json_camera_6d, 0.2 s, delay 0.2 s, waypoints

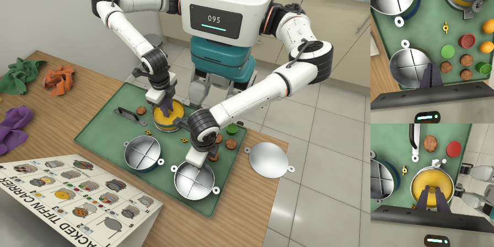R -71 -50 761, 8 51 85, 48 -77 42, 23. L 63 137 653, 8 51 85, 47 -77 42, 3. Base. Camera 679, -7 -51 -85
{"right": {"position": [-0.071, -0.050, 0.761], "rotation": [-0.877, -0.374, 0.302, 0.475, -0.772, 0.422], "gripper": 0.023}, "left": {"position": [0.063, 0.137, 0.653], "rotation": [-0.879, -0.369, 0.303, 0.471, -0.774, 0.422], "gripper": 0.003}, "base": [0.000, 0.000, 0.000]}

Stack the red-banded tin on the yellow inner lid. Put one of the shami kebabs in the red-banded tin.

{"right": {"position": [-0.071, -0.051, 0.760], "rotation": [-0.873, -0.380, 0.305, 0.482, -0.769, 0.420], "gripper": 0.030}, "left": {"position": [0.063, 0.137, 0.654], "rotation": [-0.879, -0.379, 0.290, 0.473, -0.773, 0.422], "gripper": 0.000}, "base": [0.000, 0.000, 0.000]}
